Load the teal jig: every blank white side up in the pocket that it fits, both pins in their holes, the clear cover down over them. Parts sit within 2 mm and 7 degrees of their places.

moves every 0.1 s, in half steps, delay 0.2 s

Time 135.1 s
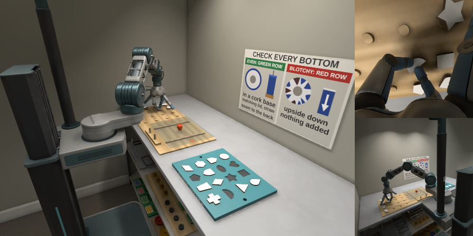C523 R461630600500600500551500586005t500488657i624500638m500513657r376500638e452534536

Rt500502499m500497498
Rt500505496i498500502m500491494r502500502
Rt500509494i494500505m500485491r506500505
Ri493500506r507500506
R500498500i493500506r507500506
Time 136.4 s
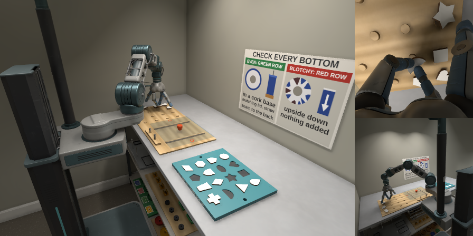C523 R461623600500600500551500586005t500489657i607500652m500513657r393500652e451530534

hold
hold
Ri498500501r497500498
R499500498i496500502
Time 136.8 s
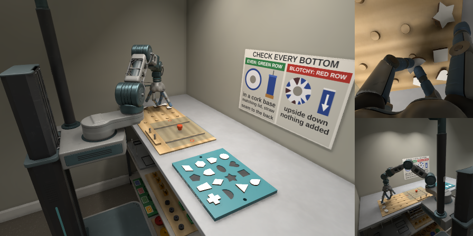C523 R461623600500600500551500586005t500489657i606500652m500513657r393500652e451530534

hold
Ri496500502
Ri496500502
hold
hold
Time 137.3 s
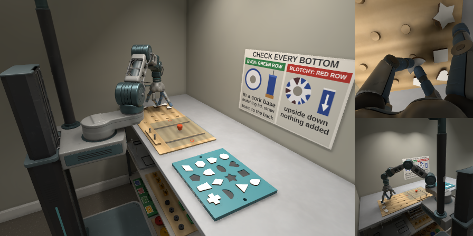C523 R461623600500600500551500586005t500489657i601500655m500513657r391500650e451530534

R502490496500506500500i497500501
R504482486500512500500
R516474459500526500500
R529470428500540500500
R543474394500556500500
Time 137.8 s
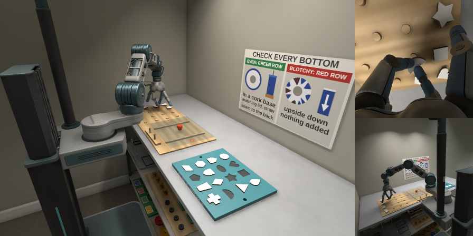C523 R462621598500600500556500583005t500489657i598500656m500513657r391500650e452527530

R550482370500568500500
R556490355498572501500
R558494351498574501500
R558496351498574501500
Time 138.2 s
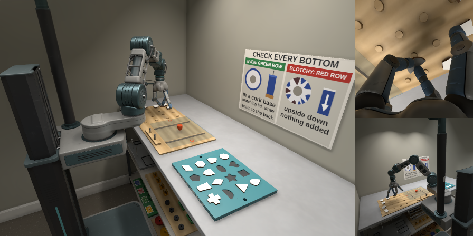C523 R473616571500600501589500546005t500489657i598500656m500513657r391500650e456516509

R558498351497576500500
R559500350497576500500
R559500350498574501500e507482394
R558500348498574501500e504486397
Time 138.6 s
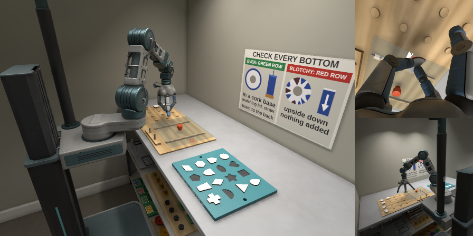C523 R484615543500600500600500499005t500489657i597500656m500513657r391500650e459509486

R558500348498574501500
R556500353498574501500
R557500354499574498500
R558500351499574498500
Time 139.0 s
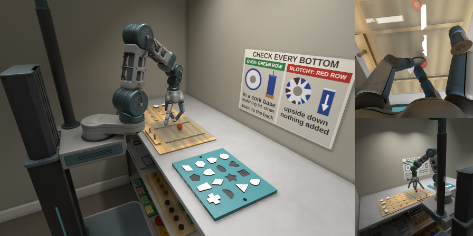C523 R496615511500600500585501447005t500489657i597500656m500513657r391500650e459506465

R558502351498574501500
R558504351498576501500
R561506352499576498500
R559506350499574498500e523508446
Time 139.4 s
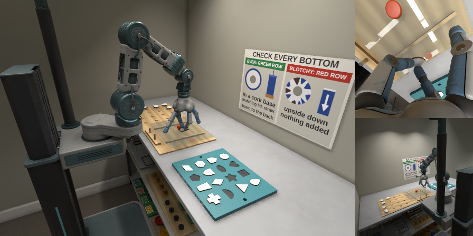C523 R510616476499600500538501408005t500489657i597500656m500513657r391500650e459506452

R558506351497574500500e530514445
R558508351499574498500
R559510353499574498500
R558514351499574498500
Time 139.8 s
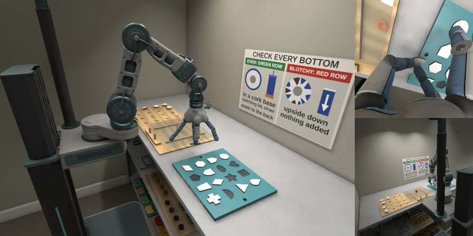C523 R521617449499600500491500400005t500489657i597500656m500513657r391500650e466509441

R558516351499574498500
R556518355499574498500
R555520364499570498500
R548522384499560498500
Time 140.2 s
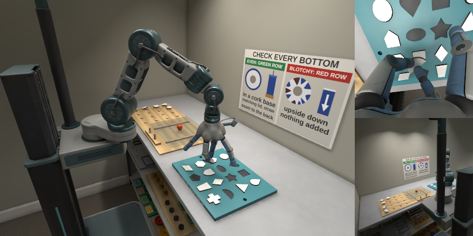C523 R535621413499600501435500424005t500489657i597500656m500513657r391500650e477516428

R538522410499548498500
R526518443499532498500
R516512472497518500500
R508506491
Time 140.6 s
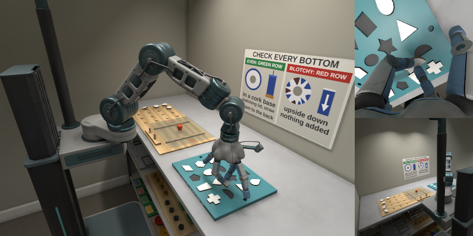C523 R542625394499600501413500451005t500489657i598500656m500513657r391500650e485525418

R504500499499502498500
hold
R500500500499500498500
hold
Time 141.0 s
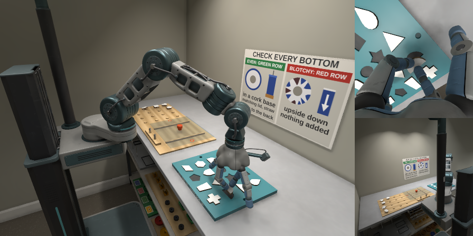C523 R544626392500600500410500456005t500489657i598500656m500513657r391500650e486526418

R500500503
hold
R502506503
R505520503500498500500
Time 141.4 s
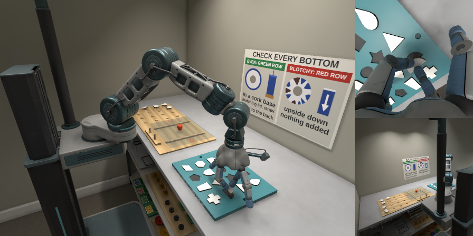C523 R544626392500600500410500456005t500489657i598500656m500513657r391500650e486526418

R505528503
R502522503
R501514502
R500510500
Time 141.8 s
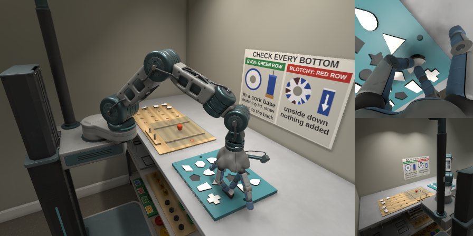C523 R545630392500600500411500455005t500489657i598500656m500513657r391500650e488528418

R500508500
R500506500
hold
hold
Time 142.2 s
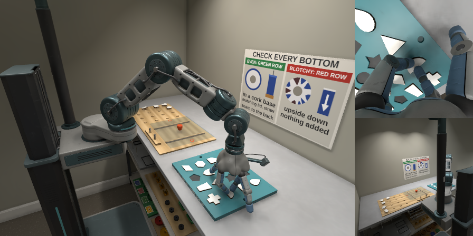C523 R545632392500600500411500455005t500489657i598500656m500513657r391500650e489529418

Rt500508495i502500499m500486492r499500499
Rt500503498i512500494m500493496r494500496
Rt500497500i519500489m500501499r487500490
Rt500495500i519500487m500504500
Rt500494501i517500487m500505501r491500493
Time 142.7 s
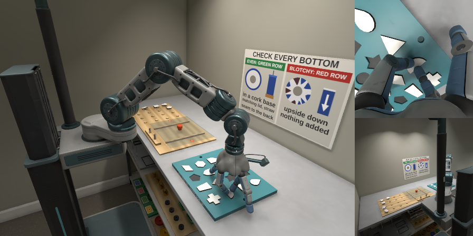C523 R545632392500600500411500455006t500488657i607500651m500513657r386500647e489529418

Rt500495501r495500495
R500494500t500498501e494500492
R500484503t500501500e491494495
R494468515502498499500t500490500m500512500e486480508
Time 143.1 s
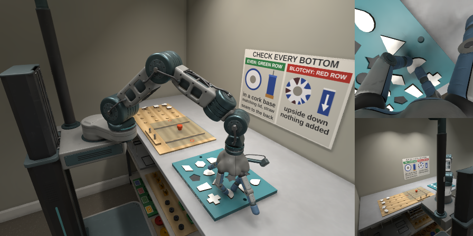C523 R545632393500600500411500455015t500482658i622500639m500516657r377500639e488529417

R488450543501494502500m500511500e477464529
R478446582501486502500
R467454616500476500500
R457466642500464500500
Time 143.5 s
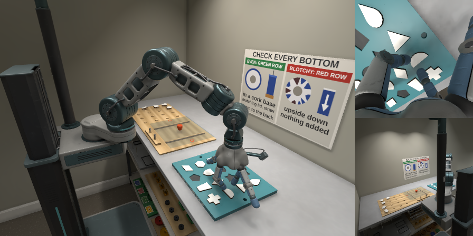C523 R543624398500600500412500452033t500474658i624500638m500526658r376500638e483522422

R454476654501452502500
R454484657501446502500
R454490657501446502500e460474565
R454492660500444503500e463480560
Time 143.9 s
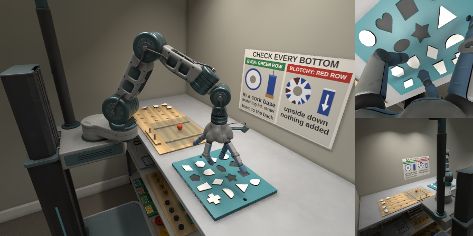C523 R534618428501600500429501430037t500472658i624500638m500528658r376500638e473511438

R453492658500444503500
R453494658501444502500
R454496660501444502500
R454498657501444502500
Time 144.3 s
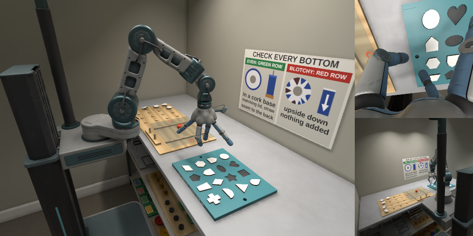C523 R523616465500600500467500405037t500472658i624500638m500528658r376500638e466508451

R454500657501446502500
R454500657500446500500
R454500657500446500500
R454500657501444502500e508510578
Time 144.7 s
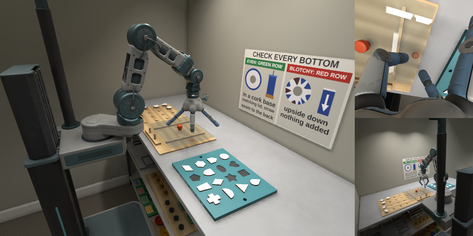C523 R513615499500600499507499400037t500472658i624500638m500528658r376500638e465507467

R454502657503444500500e509516582
R454502657503444500500
R453502658502446499500
R454504660500446500500
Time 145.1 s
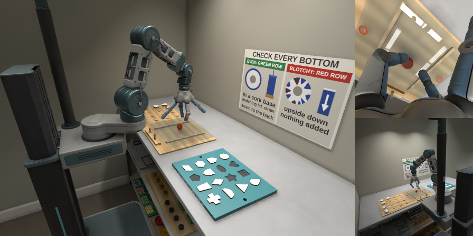C523 R504616527500600500542500409037t500472658i624500638m500528658r376500638e466510485

R454504657500446500500
R456506656503444500500
R454506657503444500500
R454508654502446499500
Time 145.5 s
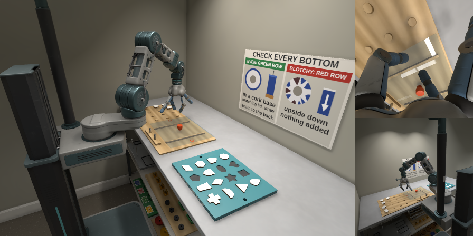C523 R494616561500600499574499433037t500472658i624500638m500528658r376500638e464518509

R456510653502446499500
R461510637502452499500
R468510613502460499500
R478508582502470499500
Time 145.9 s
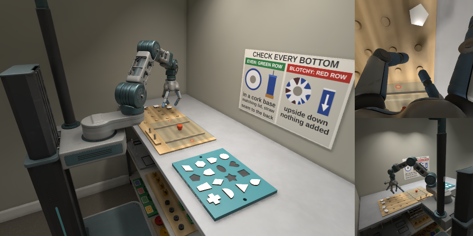C523 R484618593500600499595500468037t500472658i624500638m500528658r376500638e460530533

R487506551503482500500
R494502525503492500500
hold
hold
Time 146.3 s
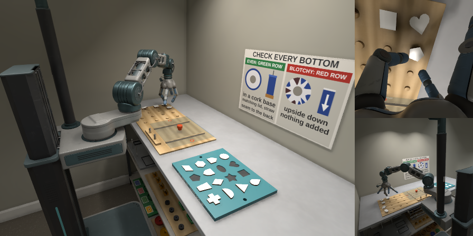C523 R480620609500600499599500486037t500472658i624500638m500528658r376500638e457539543

R502500499502500499500
hold
hold
R500516500e506514501
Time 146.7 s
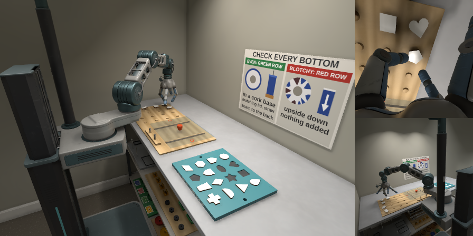C523 R480620609500600500599500487037t500472658i624500638m500528658r376500638e457538542

R501534502
R503542500
R500538500
R500528500
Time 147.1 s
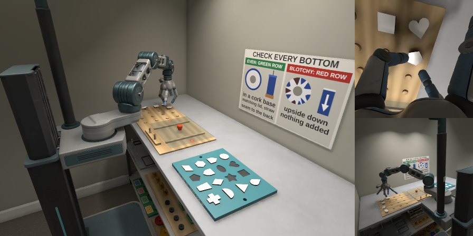C523 R480624609500600500599500487037t500472658i624500638m500528658r376500638e458541543

R500520500
R500510500
R500506500
R500502500
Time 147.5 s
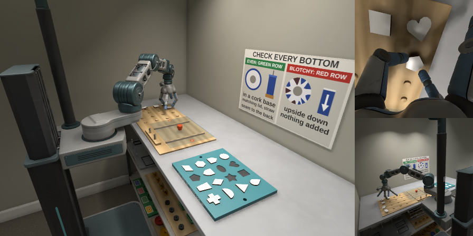C523 R480630609500600500599500487037t500472658i624500638m500528658r376500638e458543544

hold
Rt500506500m500494500
hold
Rt500506500
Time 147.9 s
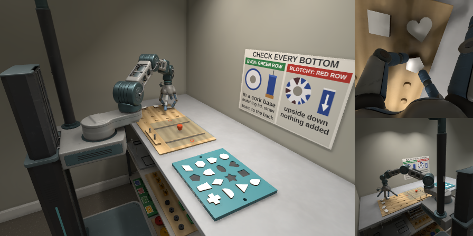C523 R480631609500600500599500487035t500473658i624500638m500527658r376500638e458543544

Rt500506500m500494500
Rt500506500m500494500
Rt500506500m500494500
Rt500503498m500496498
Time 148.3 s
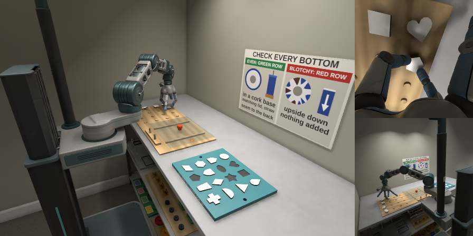C523 R480630609500600500599500487021t500481658i624500638m500521658r376500638e458543544

Rt500506496i497500503m500490495r502500501
Rt500510494i493500506m500484491r505500505
Rt500511494m500483491r507500506
R500500500i493500505r507500505
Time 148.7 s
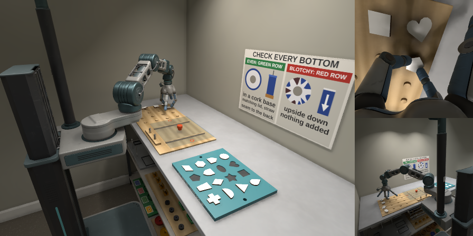C523 R480630609500600500599500487021t500481658i620500642m500521658r379500641e458543544

R500488500t500511495i493500505r507500505
R500472500i493500505r507500505
R500462500i493500505r507500505
R500466500i493500505r507500505
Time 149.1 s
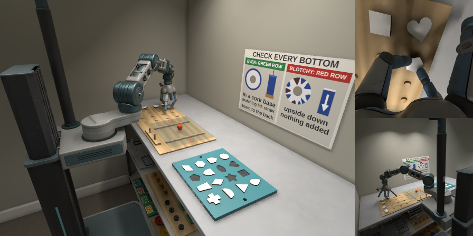C523 R480628609500600500599500487021t500481657i613500647m500522658r386500646e458542543

R500480500i493500504r507500505
Ri493500504r507500504
R502498499498500501500
Ri494500503
